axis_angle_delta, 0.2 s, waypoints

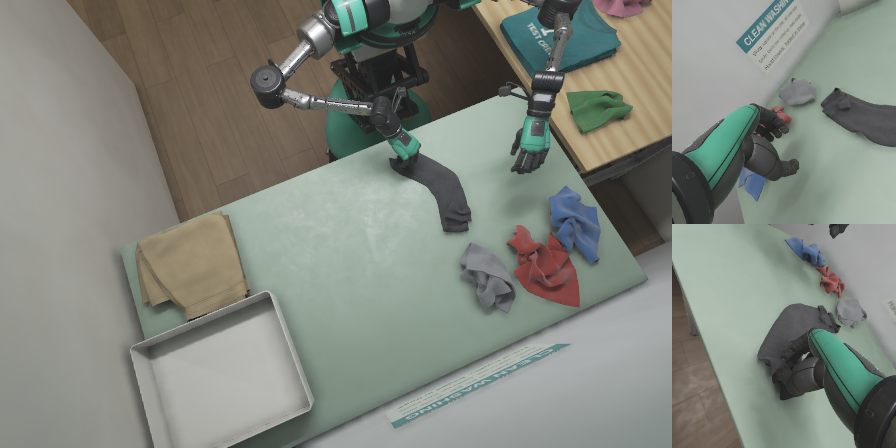R 486 -165 30, -4 -2 -100, 81 58 -4, 0, tips 16 44 121, 20 60 126, 5 58 125, -12 53 122, -28 55 110. L 679 74 151, 17 -11 -98, -85 48 -20, 45, tips 15 -17 125, 21 -77 125, 4 -76 125, -12 -77 122, -28 -79 110. Base. Camera 944 -578 1206, -27 10 -96, 40 92 -2

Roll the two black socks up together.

right position: 1.5 1.0 1.5; rotation: -0.59 0.81 0.00 10.5; thumb: 0.3 2.4 -1.3; index: -0.1 -2.2 -0.9; middle: 0.0 -1.1 -0.4; ring: 0.0 -0.2 0.0; little: 0.1 -0.2 0.0
left position: -0.1 0.0 0.0; rotation: 0.88 0.01 0.48 0.5; gripper: 4.5; thumb: 0.0 0.0 0.0; index: 0.0 0.0 -0.1; middle: 0.0 0.0 0.0; ring: 0.0 0.0 0.0; little: 0.0 0.0 0.0
base: 0.0 0.0 0.0
